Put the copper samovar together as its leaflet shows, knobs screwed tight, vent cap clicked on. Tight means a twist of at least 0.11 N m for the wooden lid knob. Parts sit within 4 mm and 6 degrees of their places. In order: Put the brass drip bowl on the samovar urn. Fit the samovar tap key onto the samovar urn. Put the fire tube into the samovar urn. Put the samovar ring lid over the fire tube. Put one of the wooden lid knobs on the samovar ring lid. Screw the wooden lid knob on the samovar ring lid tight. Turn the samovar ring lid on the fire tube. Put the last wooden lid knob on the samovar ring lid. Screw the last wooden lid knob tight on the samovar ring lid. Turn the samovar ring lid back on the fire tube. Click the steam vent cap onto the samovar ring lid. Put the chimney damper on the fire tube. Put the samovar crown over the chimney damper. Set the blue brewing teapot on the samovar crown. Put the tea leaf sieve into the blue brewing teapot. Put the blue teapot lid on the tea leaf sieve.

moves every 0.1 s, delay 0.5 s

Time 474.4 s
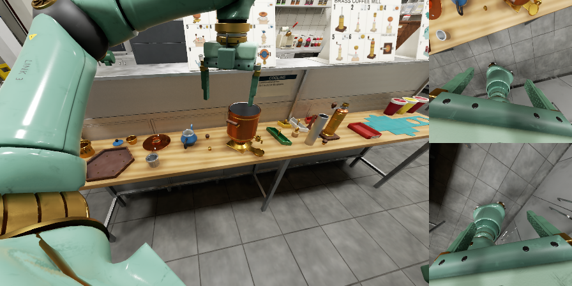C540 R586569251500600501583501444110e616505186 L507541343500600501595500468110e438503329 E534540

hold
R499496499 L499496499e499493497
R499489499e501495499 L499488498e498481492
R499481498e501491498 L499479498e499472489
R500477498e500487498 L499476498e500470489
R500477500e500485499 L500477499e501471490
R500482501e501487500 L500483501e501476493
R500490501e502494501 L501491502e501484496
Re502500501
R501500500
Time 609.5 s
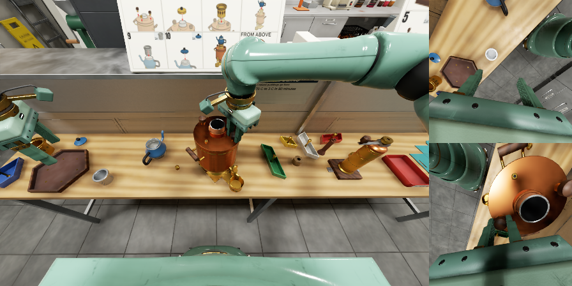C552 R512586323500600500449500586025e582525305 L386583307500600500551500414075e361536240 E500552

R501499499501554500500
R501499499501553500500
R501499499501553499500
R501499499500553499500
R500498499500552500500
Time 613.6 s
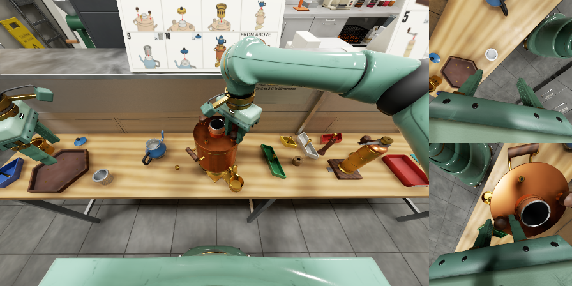C552 R512586323500600500423500564036e582534306 L386583307500600500551500414075e361536240 E500552

R500500499499448500500
R500501500500448500500
R500500500500446500500e497509500
R500499499500447500500e499502500
R500499499499450500500e500499500
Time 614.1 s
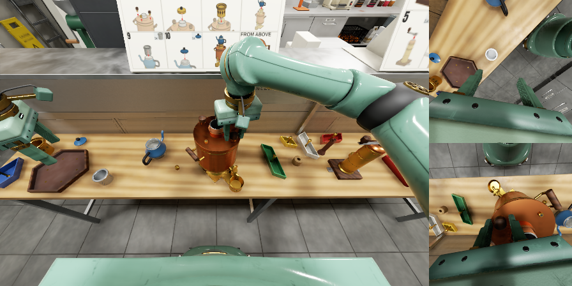C552 R512585323500600500409500459036e580547306 L386583307500600500551500414075e361536240 E500552

R500500500499470500500
R500500500500489500500
hold
hold
R500500499500500500464
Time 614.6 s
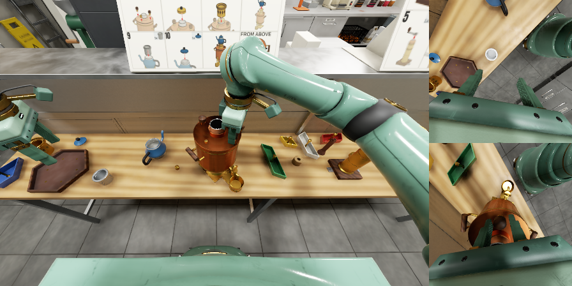C552 R512585323500600500475500403036e579552305 L386583307500600500551500414075e361536240 E500552

hold
hold
hold
R500499499500504500500
R500499499500523500500
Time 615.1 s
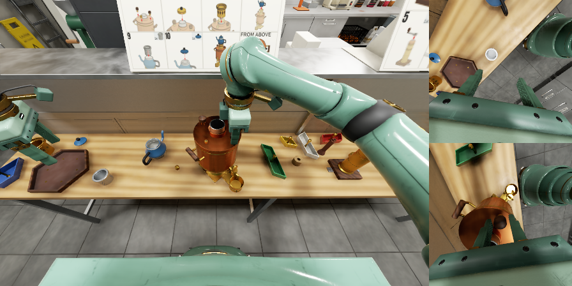C552 R512585323500600500502500400036e579552305 L386583307500600500551500414075e361536240 E500552

R501500499501543500500
R501500500501553500500
R501499500501554500500
R501499499501555499500
R501499499501554499500
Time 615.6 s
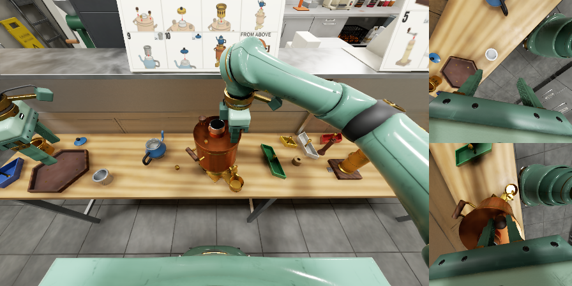C552 R512585323500600500495500400025e579551305 L386583307500600500551500414075e361536240 E500552

R501499499501555499500
R502499499501554500500
R502499499501554500500
R501499499501554499500
R501499499501554499500
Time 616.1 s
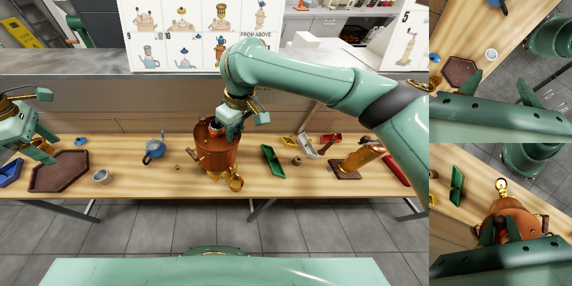C552 R511586323500600500420500440025e581541306 L386583307500600500551500414075e361536240 E500552

R501499499500554499500
R501499499500555500500
R501499499501554500500
R501499500501554499500
R501499500501554499500
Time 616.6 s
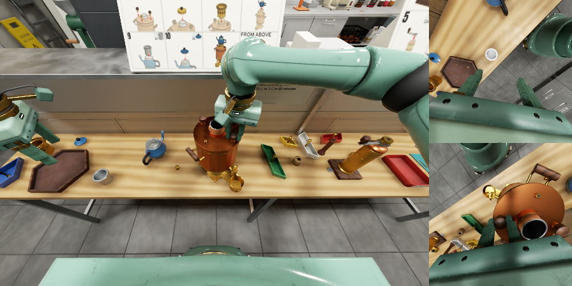C552 R512586323500600500411500546025e582528305 L386583307500600500551500414075e361536240 E500552

R500499500501554500500
R500499500501554500500
R500499500501554500500
R501499500501555500500
R501498500501555500500
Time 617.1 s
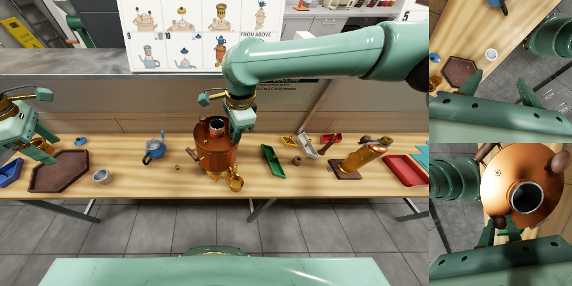C552 R512586323500600500484500599025e581519304 L386583307500600500551500414075e361536240 E500552

R501498500501554500500
R500498500501554500500
R501498499501555500500e492485494
R501498499501555499500e494490496
R501499500501551499500e497495498
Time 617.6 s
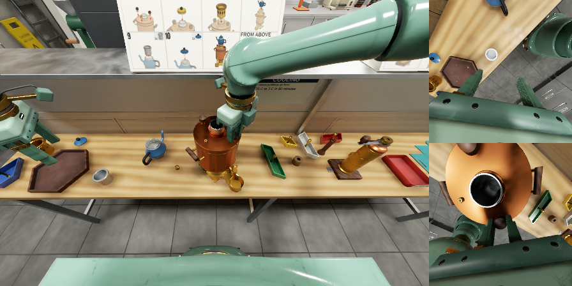C552 R512586323500600499576501565025e578509301 L386583307500600500551500414075e361536240 E500552

R501499500501531500500
R502499499500512500500
R502499499
hold
R502499499500500500511
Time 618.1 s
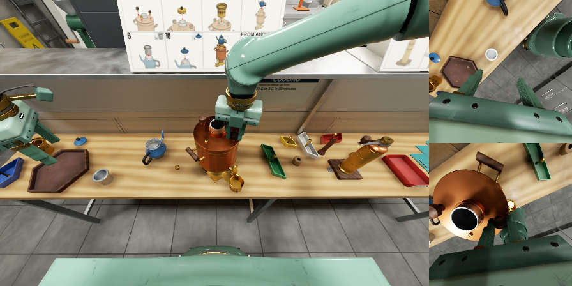C552 R512586323500600500595500469025e573500298 L386583307500600500551500414075e361536240 E500552

hold
hold
hold
R499500500500497499500
R500500500500482500500
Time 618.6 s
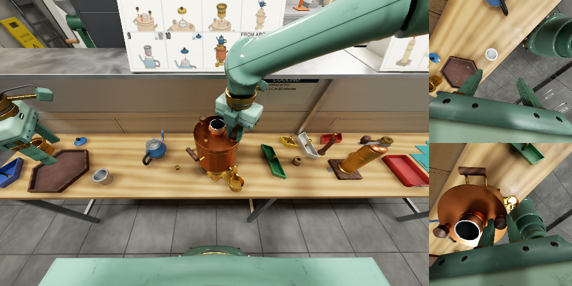C552 R512586323499600500583501444025e573500298 L386583307500600500551500414075e361536240 E500552

R500500499500467500500
R501500499500459500500
R500499499499461500500
R500492500499476500500
R500485500500491500500
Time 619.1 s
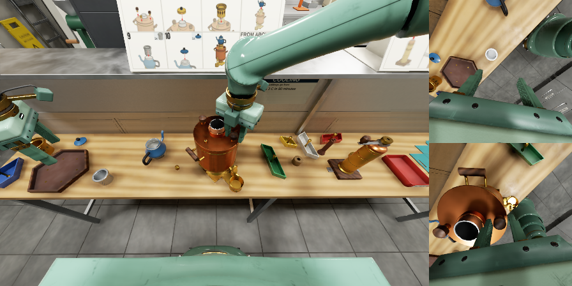C552 R512586323500600500585500448036e574501298 L386583307500600500551500414075e361536240 E500552

R500481500
R500482499
R500489499
hold
hold
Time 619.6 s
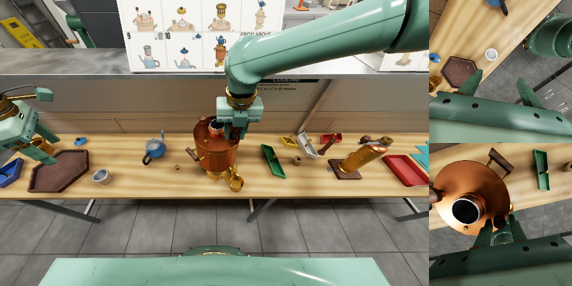C552 R512584323500600500600500503036e577506300 L386583307500600500551500414075e361536240 E500552

R500500500
R499500500500500500539
R495500503502500500500
R489500508504500500500
R482500512506500500500
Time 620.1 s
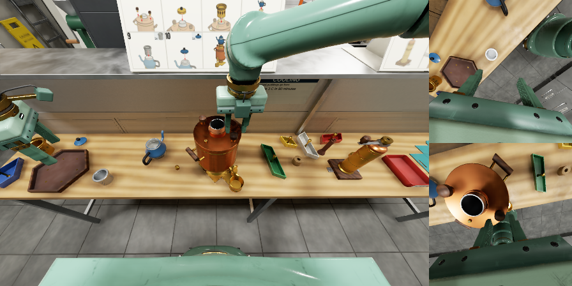C552 R512578323500600500600500504036e578503298 L386583307500600500551500414075e361536240 E500552

R478500515507501500500
R478501515508501500500
R481503514508500500500
R488508510
R494512505
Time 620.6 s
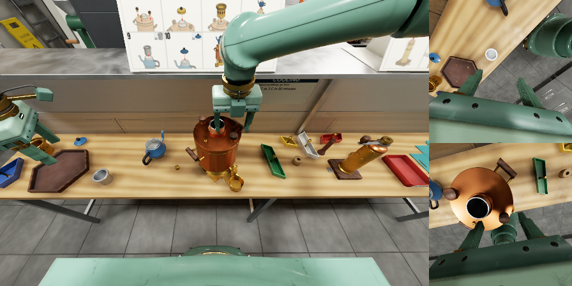C552 R509578325500600504600500504075e575503299 L386583307500600500551500414075e361536240 E500552

R499514503
R500515502
R500514501
R500511501
R500507500
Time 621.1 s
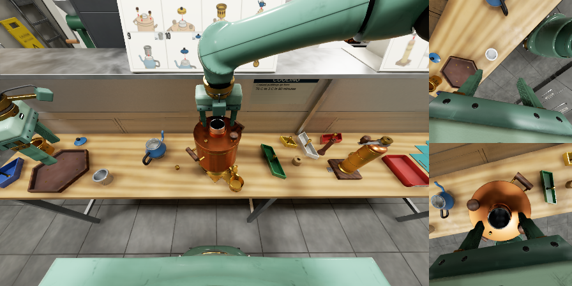C552 R499581332500599514600500503075e565504301 L386583307500600500551500414075e361536240 E500552

hold
hold
R501499500
R501499500501500500460
R500499500500500500460
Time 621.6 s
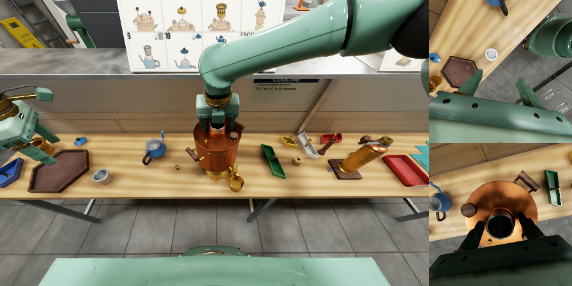C552 R499588333500599514600500503075e564508303 L386583307500600500551500414075e361536240 E500552

R500499499500500500460
R501499500500500500490
R501499500500500500490
R500499500500500500490
hold
hold
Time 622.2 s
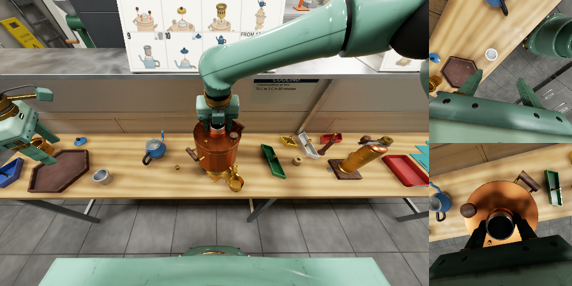C552 R499588333500599515600500503059e564509303 L386583307500600500551500414075e361536240 E500552

R501499499
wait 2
R500499500500493500500
R500499500500486500500
R500500499500483500500
R500500498500482500500
R500500499500481500500
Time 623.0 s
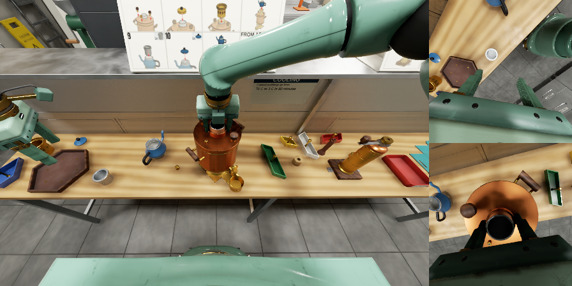C552 R499588333499599514600500503059e564509303 L386583307500600500551500414075e361536240 E500552

R500500499500481499500
R500500499500482499500
R500500499500482499500
R500500499500481500500
R500500499500481500500
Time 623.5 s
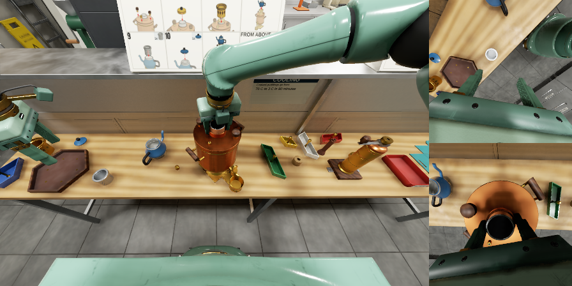C552 R499588333495599514595500530059e567512304 L386583307500600500551500414075e361536240 E500552

R500500499500481499500
R500500499500481499500
R500500499500481500500
R501500499500481500500
R501500499500481500500
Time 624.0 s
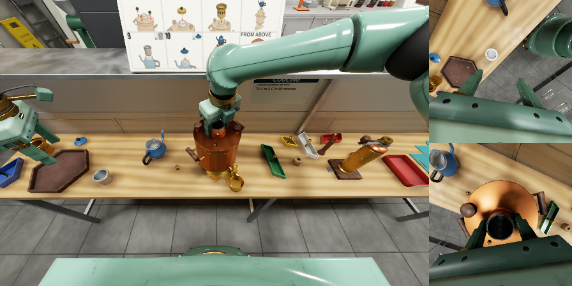C552 R498588333490599512579500561059e571517305 L386583307500600500551500414075e361536240 E500552

R500500499500481499500
R500500499500481499500
R500500499500482500500
R500500499500483500500
R500500499500485500500
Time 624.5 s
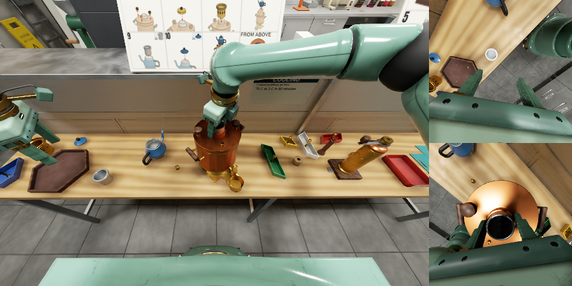C552 R498588333487599508553500585059e574522306 L386583307500600500551500414075e361536240 E500552

R500500499500491500500
hold
R500500499500499500500
hold
hold
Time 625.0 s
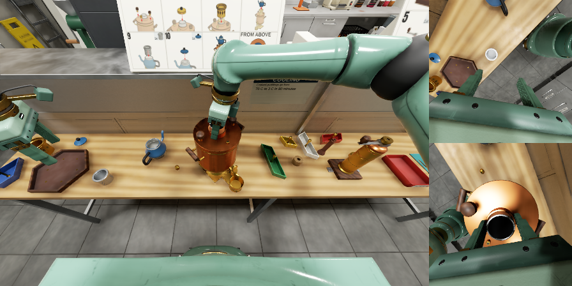C552 R498588333485599503520500598059e575527307 L386583307500600500551500414075e361536240 E500552

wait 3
R500500499500497500500
R500500499500495500500
R500500499500496500500
hold
hold
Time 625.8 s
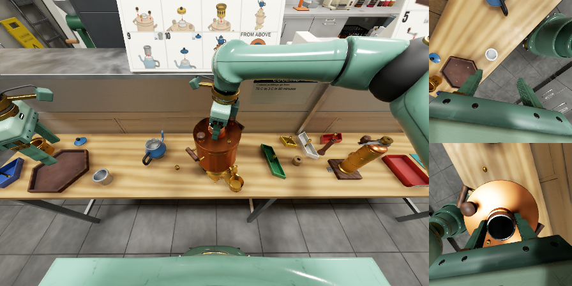C552 R498588333485599503516500599059e575527307 L386583307500600500551500414075e361536240 E500552

hold
hold
hold
R500500500500500500516
hold
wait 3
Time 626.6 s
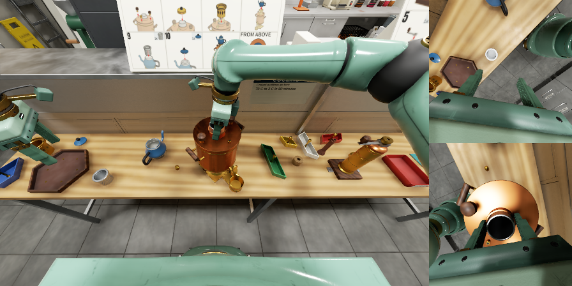C552 R498588333485599502512500599059e575527307 L386583307500600500551500414075e361536240 E500552

hold
R502491499 L506504501500499500474
R503483499 L513510504
R504478499 L522517507
R505476499 L529523509
R512479497500499499500 L534527511
R522485495 L537529512
R536492492499499499500 L539530512
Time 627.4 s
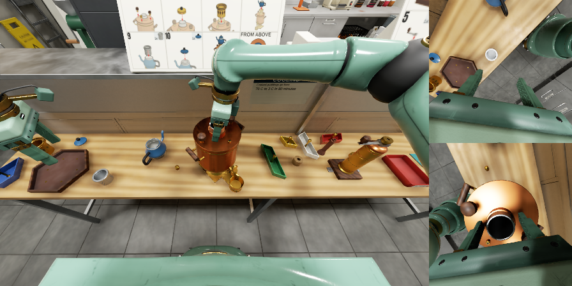C552 R499586332485599502512500599075e575525307 L387584308500600500552500414050e361536242 E500552

R547497489499498498500 L539530512
R551501487 L539530512
R552502487499498498500 L538530512
R553503488499498497500 L538530512e520508534
R554504488499498497500 L539530513
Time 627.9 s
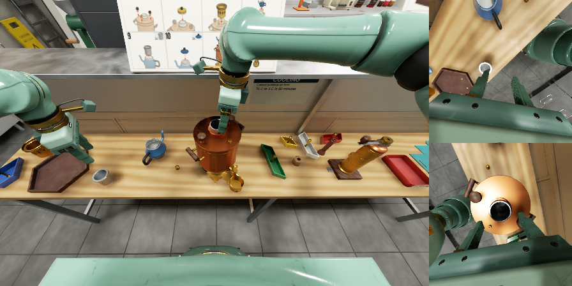C552 R504576331486599502511499599075e580520304 L402596313500600499552500414049e364537253 E500552

R553504488499498498500 L538529513
R553505488499498498500 L538530512
R553504488499498497500 L538530512
R553504488499498497500 L538530513
R553504488499498497500 L536528512
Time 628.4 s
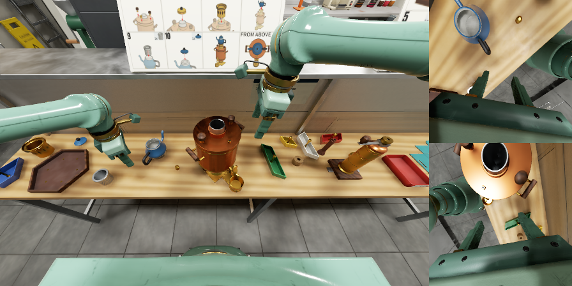C552 R534577325489599501507499600075e607522291 L425615321500600499551499414049e375542276 E500552

R553505487499498497500 L532525510
R553505487500498497500 L524518508
R553504487500498497500 L516512505
R552503488499498498500 L507505503
R552503488499498498500
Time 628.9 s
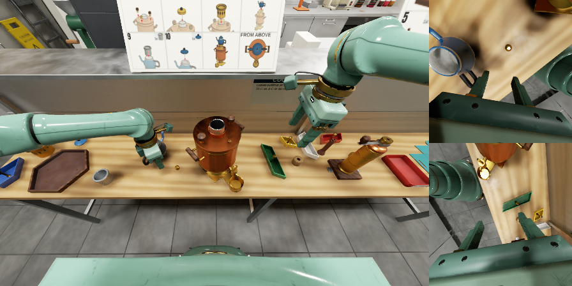C552 R560579320492600501504500600075e622526276 L443630327500600499551499414049e388550289 E500552

R551504488499498497500
R545504488
R535503491500500498500
R523501494500500498500
R511500497
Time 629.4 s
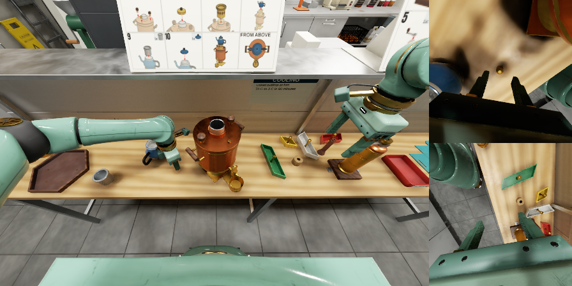C552 R588581315496600501500499600075e633533256 L454639331500600499551500414049e398557295 E500552

hold
R501500500
hold
hold
hold
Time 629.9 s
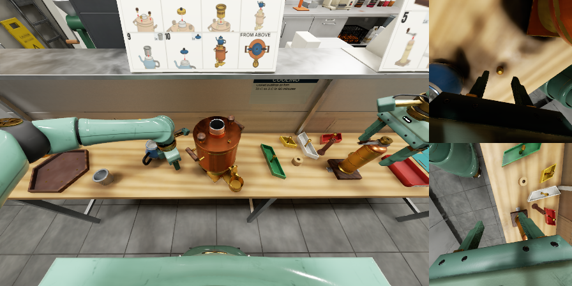C552 R609582310499600500499500600075e636536242 L454639331500600500551500414049e398557295 E500552

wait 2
L500507500
L500514500
L500518500
L500517500
L501516499
L500513499
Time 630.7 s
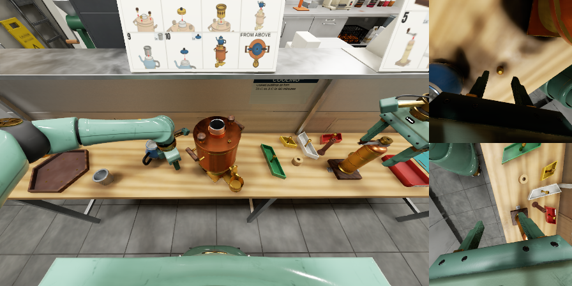C552 R610583310500600500499500600075e637536242 L454639331500600500551500414049e398557295 E500552

L500507500
L500502500
hold
hold
L500499500501500500460
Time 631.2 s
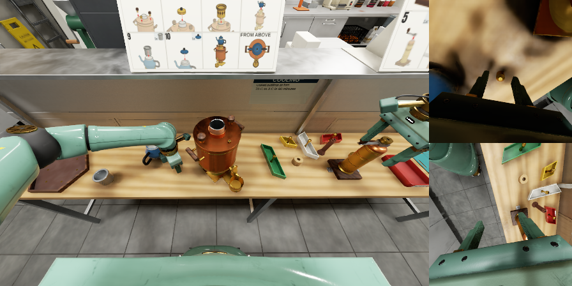C552 R610583310500600500499500600075e637536243 L454648331500600500551500414049e401563294 E500552

L500499500501500500460
L500499499500500500460
hold
hold
hold
L500500500500500500468
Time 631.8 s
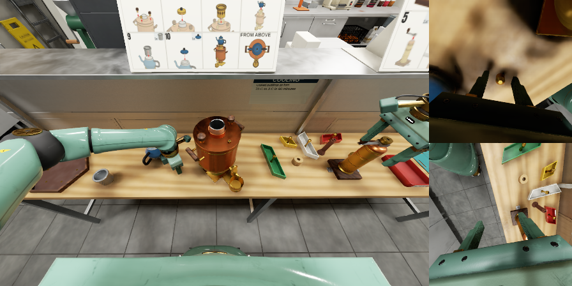C552 R610583310500600500499500600075e637536242 L454649332500600500551500414049e401563294 E500552

hold
hold
hold
hold
hold
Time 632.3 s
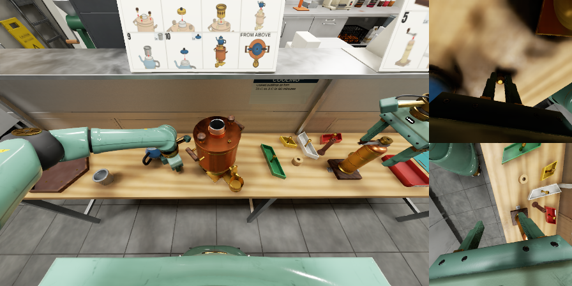C552 R610583310500600500499500600075e637536242 L454649332500600500551500414018e401563294 E500552

L500492500
L500483499
L499475493500498500500
L500468485500495500500
L500464477499494500500e484475497
L500461471499493500500
L500460468499491500500
L501459468499491500500
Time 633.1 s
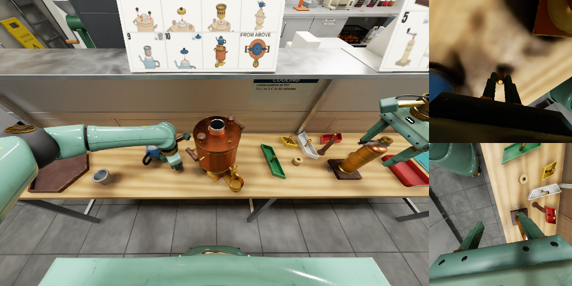C552 R610583310500600500499500600075e637536242 L454645331500600500552500414018e400561294 E500552

L504458470499491501500
L509458473499491501500
L518459479499489500500
L528460486499488500500
L535463494499487500500
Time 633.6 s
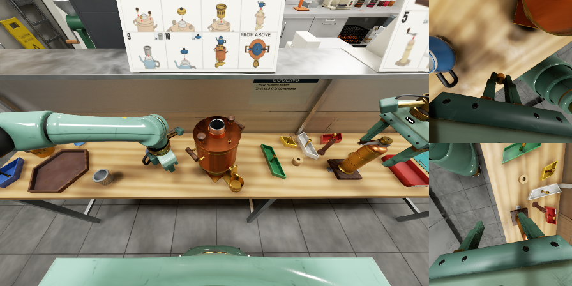C552 R610583310500600500499500600075e637536242 L455624317501600501563500422018e391549292 E500552

L539466498499487500500
L541467500499488500500
L541467501499488500500
L541470504500488500500
L543474509500488500500
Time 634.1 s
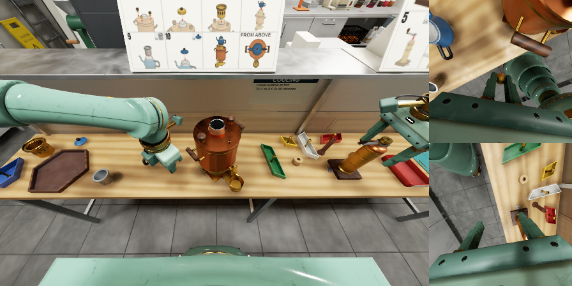C552 R610583310500600500499500600075e637536243 L464603306500600501577500436018e393534294 E500552

L543482517500489499500
L541488523500489499500
L538493526501490499500
L534497525501492499500
L525499519501494499500
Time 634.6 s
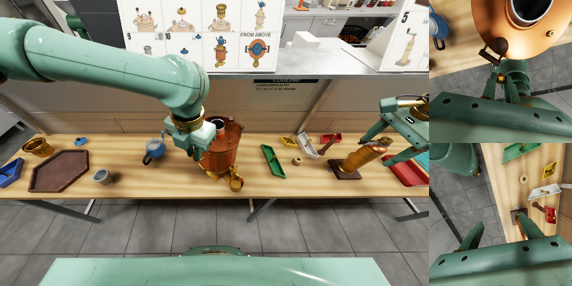C552 R610583310500600500499500600075e637536243 L486586308499600500590501456018e414518302 E500552

L515500513501496500500
L506500507
L501500502
hold
hold
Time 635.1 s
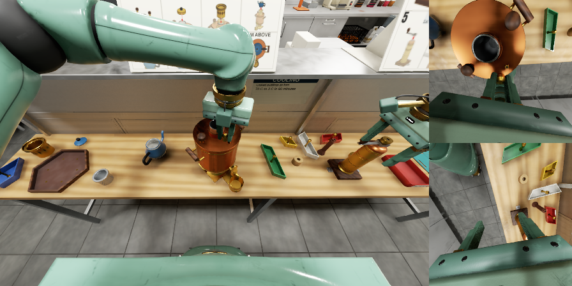C552 R610583310500600500499500600075e636536242 L507581320500600499596500473018e436514304 E500552

hold
hold
hold
hold
L500504500
L500508500
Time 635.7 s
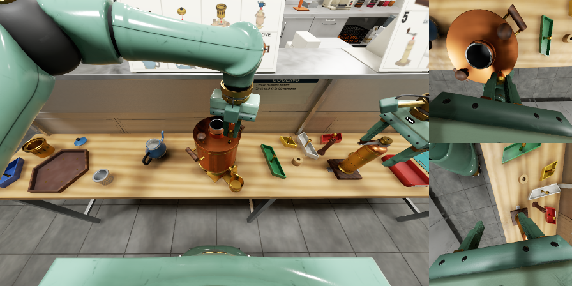C552 R610583310500600500499500600075e636536242 L510581323500600500597500475018e441515305 E500552

L500510499
L499510498
L499509499
L499509500
L500508499
L500508499
L500507500
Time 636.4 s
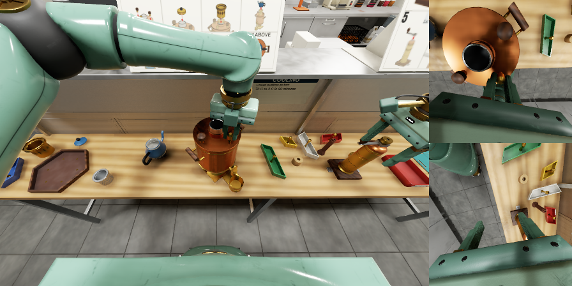C552 R610583310500600500499500600075e636536242 L510584323500600500597500475018e441516305 E500552

L500508500
hold
hold
hold
hold
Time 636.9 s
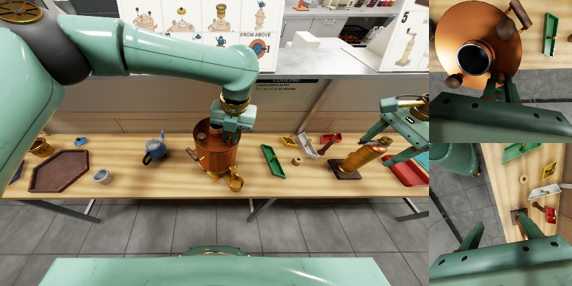C552 R610583310500600500499500600075e637536243 L510589323500600500597500475018e441519306 E500552

L499501500
L500498500
L500495500
L499492500
L499493499
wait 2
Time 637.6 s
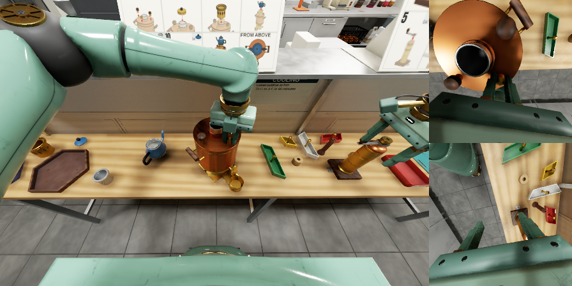C552 R610583310500600500499500600075e636536243 L509589323500600500597500475018e441520306 E500552

hold
hold
hold
hold
L500501500
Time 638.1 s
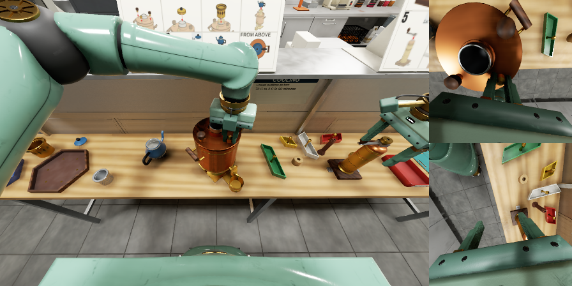C552 R610583310500600500499500600075e637536242 L509587322500600500597500475018e441519306 E500552

L500503500
L500503499
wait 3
L500499499500500500517
hold
hold
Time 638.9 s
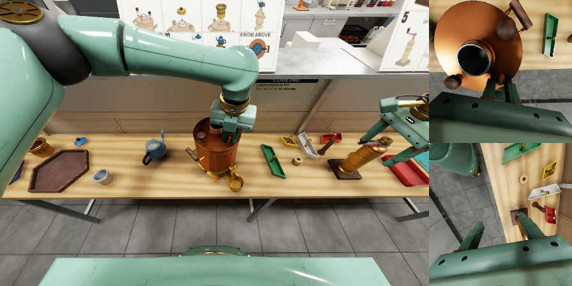C552 R610583310500600500499500600075e636536242 L510589323500600500597500475018e441519306 E500552

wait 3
L499492500
L499484500
L498478499
L495476498
L483480496500499500500
